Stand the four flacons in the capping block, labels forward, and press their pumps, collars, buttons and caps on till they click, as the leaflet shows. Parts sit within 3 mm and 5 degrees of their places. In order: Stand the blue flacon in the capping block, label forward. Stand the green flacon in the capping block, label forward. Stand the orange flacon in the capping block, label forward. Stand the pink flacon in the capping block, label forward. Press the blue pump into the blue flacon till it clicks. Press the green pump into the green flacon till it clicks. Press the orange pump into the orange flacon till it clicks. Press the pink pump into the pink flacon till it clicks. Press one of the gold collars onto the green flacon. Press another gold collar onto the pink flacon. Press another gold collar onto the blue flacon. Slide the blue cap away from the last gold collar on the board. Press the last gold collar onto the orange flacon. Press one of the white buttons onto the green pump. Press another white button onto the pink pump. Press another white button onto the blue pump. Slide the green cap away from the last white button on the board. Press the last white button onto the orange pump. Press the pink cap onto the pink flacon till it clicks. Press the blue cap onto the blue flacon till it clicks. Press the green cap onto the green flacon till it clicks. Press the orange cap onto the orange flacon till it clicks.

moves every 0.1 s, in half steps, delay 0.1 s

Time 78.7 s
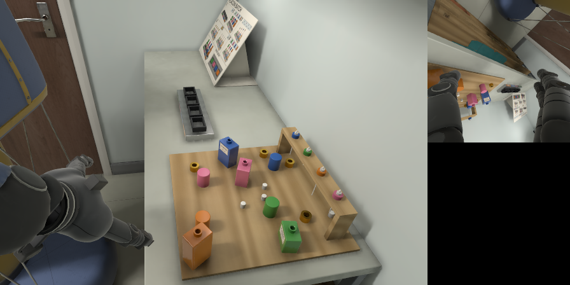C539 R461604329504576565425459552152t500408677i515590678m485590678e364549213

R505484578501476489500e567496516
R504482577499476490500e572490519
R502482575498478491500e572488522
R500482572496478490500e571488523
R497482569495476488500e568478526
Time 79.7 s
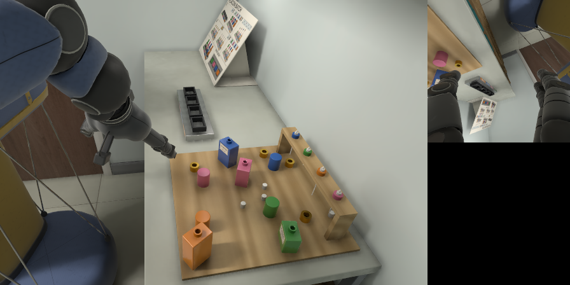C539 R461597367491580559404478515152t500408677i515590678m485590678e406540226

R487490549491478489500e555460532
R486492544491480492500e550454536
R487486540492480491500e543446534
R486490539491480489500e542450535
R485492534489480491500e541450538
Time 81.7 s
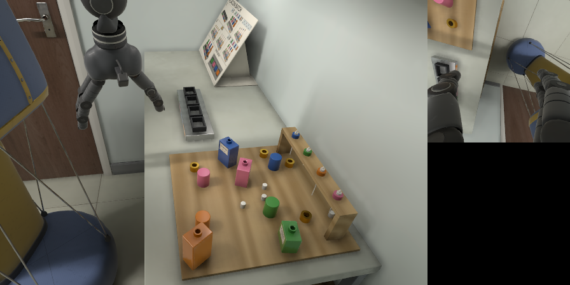C539 R451594388494599515409500459152t500408677i515590678m485590678e442481271

R496496498490494495500
R496496498490494495500e500468524
R496498498492492497500
R499496498492494497500e496472520
R497498497493496495500
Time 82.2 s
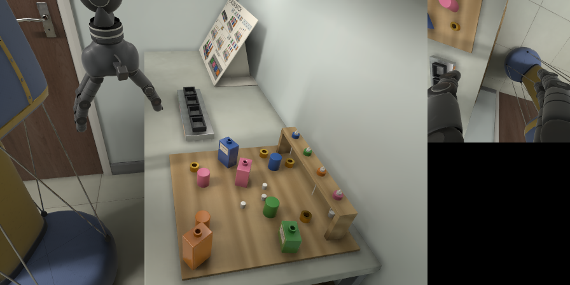C539 R451594387496600508412500453152t500408677i515590678m485590678e443474277

R497496497493496495500e495476515
R497496497495496497500
R499496498495496497500e498484513
R499498498496496498500
R498498501496498498500e498488507
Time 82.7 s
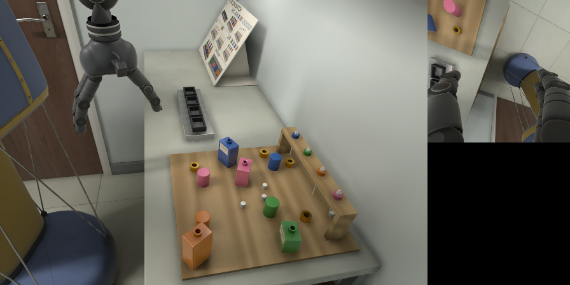C539 R451594385499600502413500450152t500408677i515590678m485590678e442468283

R498498501e498490507
R498496501497498500500
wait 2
R498498501
hold
R497498503
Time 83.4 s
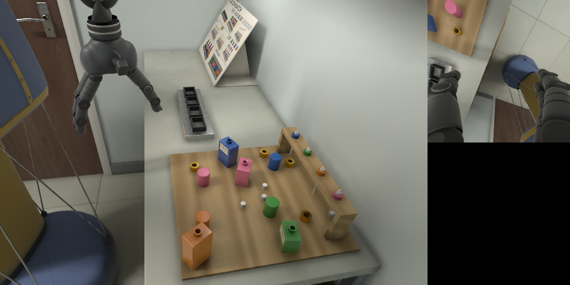C539 R451594385499600500414500449152t500408677i515590678m485590678e442465285

R495496504
hold
hold
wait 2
Re495504494
Re491506492
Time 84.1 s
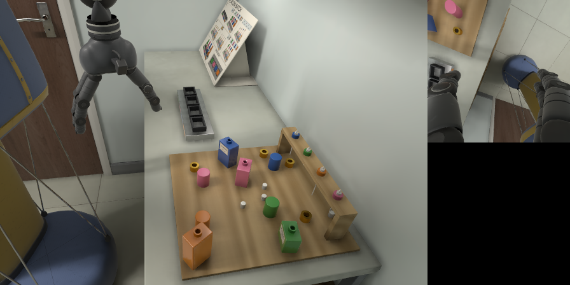C539 R450593385499600500414500449152t500408677i515590678m485590678e442465285

R497496503e489510491
Re488512489
Re486514491
R500496503e484516490
Re479518489
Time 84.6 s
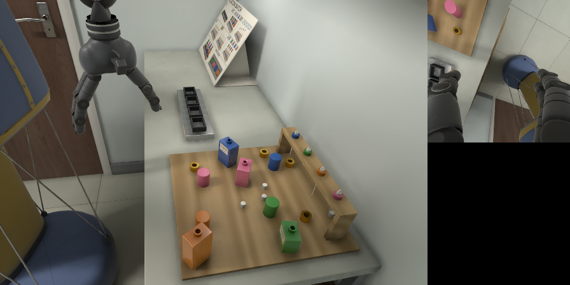C539 R450593385500600500414500449152t500408677i515590678m485590678e439466285

Re479520489
Re479522489
Re478522490
Re477524489
Re478524490
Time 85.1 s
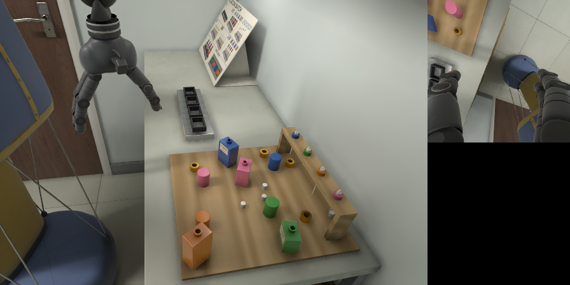C539 R451593385500600500414500449152t500408677i515590678m485590678e433471283

Re478524490
Re479526492
Re478526493
Re478526493
Re478526493
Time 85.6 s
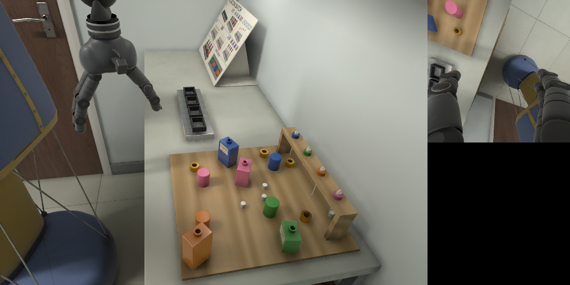C539 R450593385500600500414500449152t500408677i515590678m485590678e426478282

Re478526493
Re478528493
Re479528494
R500500503e479526494
Re480524496
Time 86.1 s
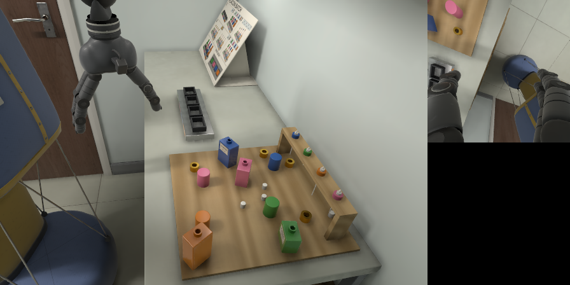C539 R450593385500600500414500449152t500408677i515590678m485590678e421483281

Re486520496
Re490516495
hold
Re496510495
hold
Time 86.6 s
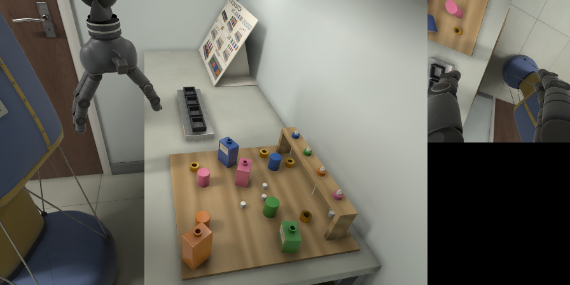C539 R451593385500600500414500449152t500408677i515590678m485590678e418487281

hold
hold
hold
R503492503t500503500i500497500m500497500
R511484504t500512500i500489500m500489500
R525484504499498498500i500488500m500488500
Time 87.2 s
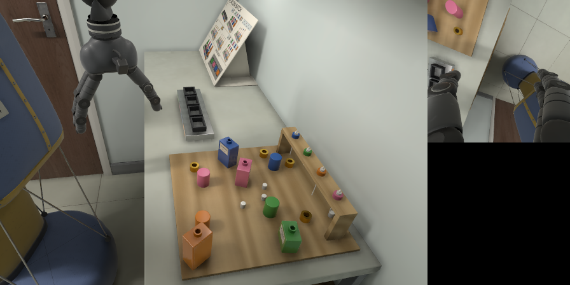C539 R451593385499600500414500449152t500409677i515590678m485590678e417487281

R537490505499496498500t500510499i500489499m500489499
R548498509500496500500t500508499i500490499m500490499
R556502509500496500500t500507500i500489500m500489500
R559506507499494498500t500506500i500488500m500488500e521506518
R558508508500494497500t500506500i500488500m500488500e516502521
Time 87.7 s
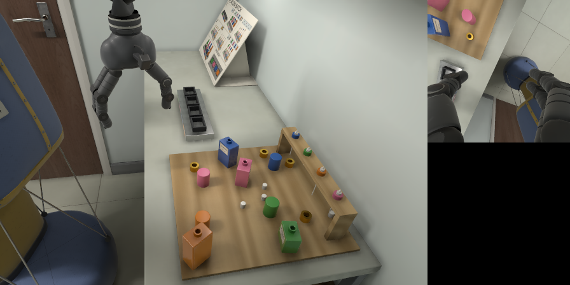C539 R462591386499600500416499446123t500425677i515571678m485571678e421487285

R558510508500496497500t500507500i500488500m500488500e501484528
R558510508500496497500t500508500i500488500m500488500e502480533
R558510508500494497500t500508500i500488500m500488500e514494528
R559512507499494498500t500509500i500488500m500488500e525508523
R559512507499496498500t500509500i500488500m500488500e527512522
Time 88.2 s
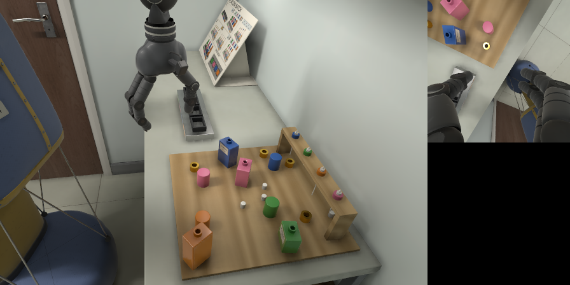C539 R478594387500600500419500442095t500436677i515553678m485553678e424485294

R558510508500496497500t500510500i500488500m500488500e525510523
R558508508500494497500t500510500i500489500m500489500
R558510508t500510500i500495500m500495500
R558512508499496498500t500512500i500496500m500496500
R558512508499494498500t500512500
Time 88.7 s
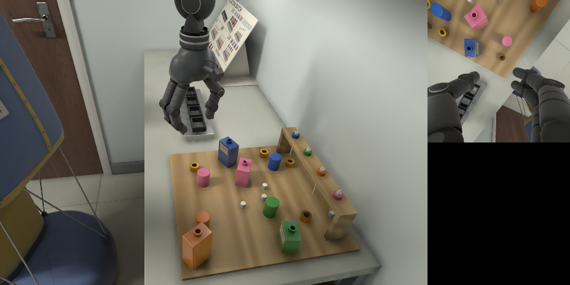C539 R495598389500600500421500438065t500450677i515537678m485537678e431487301

R555512508500494497500t500503499i500496499m500496499
R552512508502496499500t500516496i500486497m500486497
R546512504502496499500t500503500i500498500m500498500
R541514507499496498500t500516497i500490498m500490498e529524515
R532516506t500496502i500507502m500507502e527522513
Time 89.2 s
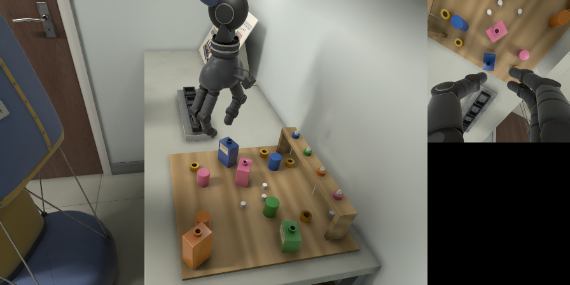C539 R511601390500600500424500435039t500467675i515528676m485528676e439491308

R525516504500498497500e519516510
R517514504t500493502
R508512503
R505508503
R503504503
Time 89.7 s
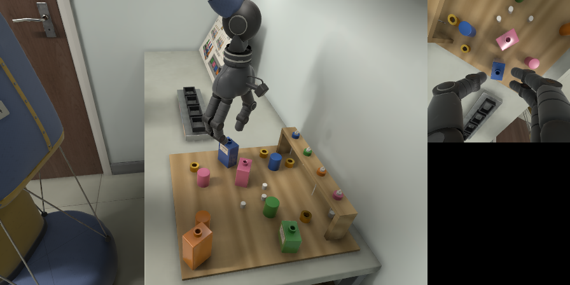C539 R517606390500600500425500433048t500464677i515535678m485535678e444495311

hold
R497500503
hold
hold
hold
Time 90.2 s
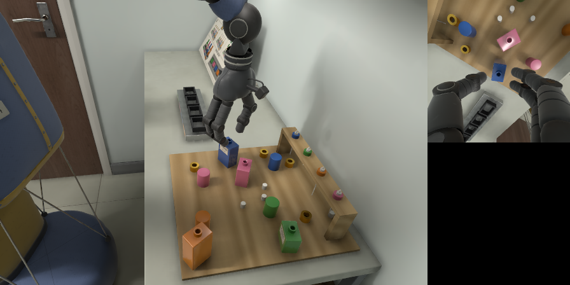C539 R518607390501600500425501433049t500464677i515535678m485535678e444495311

R498510501498508501500
R498524501498518501500
R498536501500516500500
R497540503500508500500
R497534503
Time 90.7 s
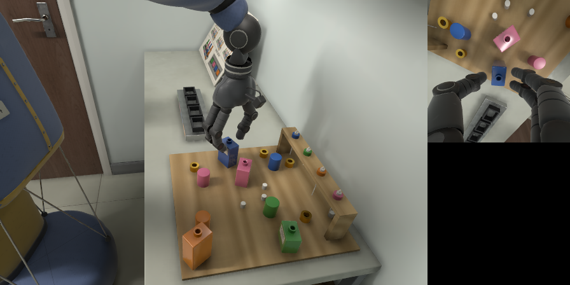C539 R518613390500600500419500441049t500464677i515535678m485535678e447499310

R497526503
R497512503
R497502503
hold
hold
